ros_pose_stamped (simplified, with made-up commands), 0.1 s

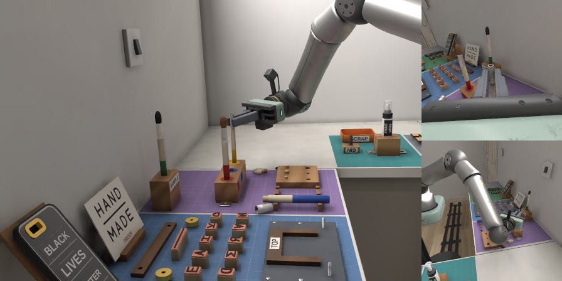R 594 -308 154, 69 71 -10, 72 -70 0, 10. Base. Camera 442 718 374, 20 -95 -25, -98 -19 -7
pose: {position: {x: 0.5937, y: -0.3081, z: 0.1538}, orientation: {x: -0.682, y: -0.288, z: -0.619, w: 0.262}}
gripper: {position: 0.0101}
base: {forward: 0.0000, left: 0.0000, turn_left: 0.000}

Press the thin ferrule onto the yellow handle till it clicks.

pose: {position: {x: 0.5937, y: -0.3081, z: 0.1488}, orientation: {x: -0.683, y: -0.288, z: -0.619, w: 0.262}}
gripper: {position: 0.0000}
base: {forward: 0.0000, left: -0.0001, turn_left: 0.000}
